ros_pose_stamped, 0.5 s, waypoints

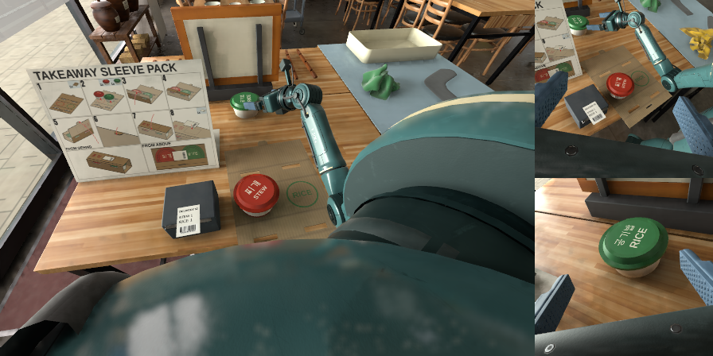R 602 -431 115, 90 4 -44, 4 -100 -1, 110. L 280 71 448, 29 -82 -49, -94 -33 0, 110. Base. Head -39 52. Camera 88 -47 507, 48 -38 -79, -62 -78 0
right_pose: {position: {x: 0.6018, y: -0.4315, z: 0.1149}, orientation: {x: -0.848, y: -0.014, z: -0.529, w: 0.012}}
right_gripper: {position: 0.1100}
left_pose: {position: {x: 0.2799, y: 0.0713, z: 0.4477}, orientation: {x: 0.705, y: -0.499, z: 0.412, w: 0.291}}
left_gripper: {position: 0.1100}
base: {forward: 0.0000, left: 0.0000, turn_left: 0.000}
head: {pan: -0.673, tilt: 0.908}

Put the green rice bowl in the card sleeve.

right_pose: {position: {x: 0.6784, y: -0.4401, z: 0.0195}, orientation: {x: -0.839, y: 0.001, z: -0.544, w: -0.002}}
left_pose: {position: {x: 0.2797, y: 0.0714, z: 0.4477}, orientation: {x: 0.705, y: -0.499, z: 0.412, w: 0.291}}
base: {forward: -0.0001, left: 0.0001, turn_left: 0.000}
